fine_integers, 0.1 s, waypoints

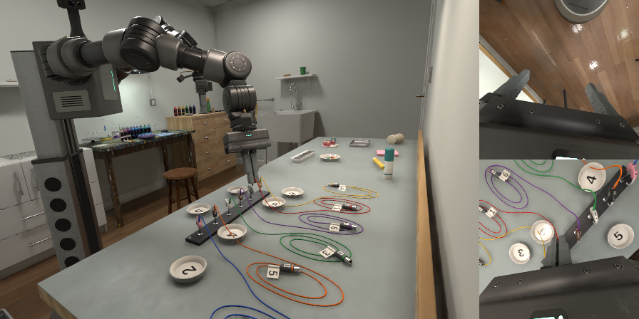R 594 -635 894, 4 -34 -94, -99 -12 0, 2. L 519 -95 1051, 0 0 -100, 0 100 0, 110. Camera 450 -1241 1097, 18 96 -24, 98 -20 -6
59389,-63463,89396,21575,-19124,3854,241,51888,-9521,105140,-3,-31412,-11,11000

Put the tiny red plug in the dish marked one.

59571,-63613,90259,21634,-19133,3850,0,51882,-9507,105106,4,-31411,-10,11000
